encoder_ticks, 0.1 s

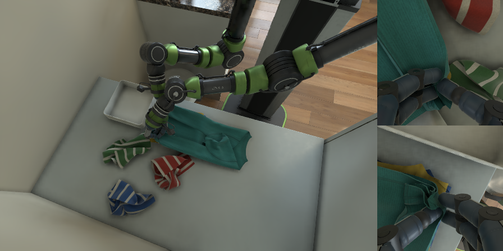R joints 42 -1 123 39 -103 124, 397 -415 74, 0 0 -100, -87 -50 0, 0, tips 0 -6 144, 12 7 147, -12 7 147. L joints -58 46 46 -42 -47 -128, 544 -378 72, 29 -12 -95, 88 -37 31, 0, tips 0 5 141, 12 -6 144, -12 -8 145. Torso joints 603. Base. Camera 709 -109 831, -32 -20 -93, -43 90 -5
2525,2033,3451,2490,873,3454,0,0,-6,144,12,7,147,-12,7,147,1384,2572,2566,1570,1509,590,0,0,5,141,12,-6,144,-12,-8,145,603,0,0,2048

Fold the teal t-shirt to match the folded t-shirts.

2531,2025,3439,2489,885,3437,0,0,22,126,12,-17,133,-12,-18,133,1381,2578,2538,1552,1524,615,0,0,-14,129,12,10,135,-12,10,136,603,0,0,2048
